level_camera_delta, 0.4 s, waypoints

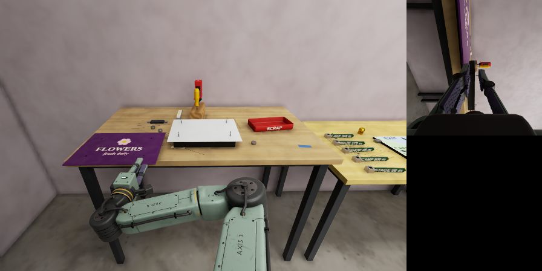R -239 433 564, 4 0 100, 0 -100 0, 18. Base. Camera 474, 0 48 88, 100 0 0

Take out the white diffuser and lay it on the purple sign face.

R657491556500501500500 B500500500
